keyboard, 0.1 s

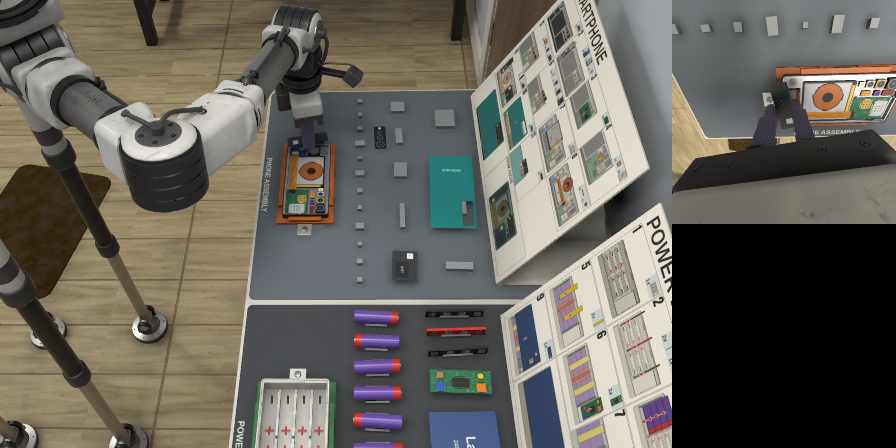R -84 897 896, 0 100 0, 18 0 -98, 22. Base. Camera 936, -3 79 61, 100 4 0

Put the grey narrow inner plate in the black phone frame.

> f1 s3 e2 x1
